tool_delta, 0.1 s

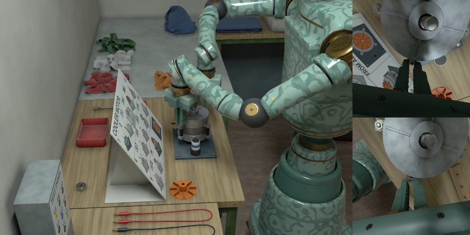R 103 822 1398, 1 100 -1, -98 2 20, 9. L 8 826 1286, -2 100 1, 75 2 -66, 9. Base. Camera 946, 0 53 85, 100 1 0

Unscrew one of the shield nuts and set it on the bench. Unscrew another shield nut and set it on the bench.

R500500500500500500497 L500503497499500446497 B500500500
